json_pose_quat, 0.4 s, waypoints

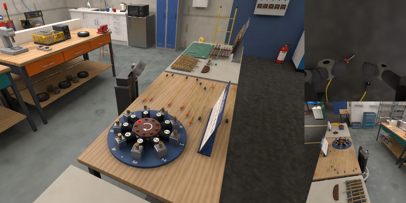R 667 179 104, -2 1 -100, -92 39 2, 24, tips 0 -25 158, 30 123 158, 0 22 160, -30 125 157. Base. Camera 404 -1338 1644, -16 82 -56, 98 19 0
{"arm": {"position": [0.667, 0.179, 0.104], "rotation": [0.006, 0.552, -0.834, -0.010], "gripper": 0.024, "thumb": [0.000, -0.025, 0.158], "index": [0.030, 0.123, 0.158], "middle": [0.000, 0.022, 0.160], "ring": [-0.030, 0.125, 0.157]}, "base": [0.000, 0.000, 0.000]}

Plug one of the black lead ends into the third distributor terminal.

{"arm": {"position": [0.673, 0.331, 0.075], "rotation": [0.007, 0.508, -0.861, -0.014], "thumb": [0.000, -0.024, 0.157], "index": [0.030, 0.125, 0.157]}}
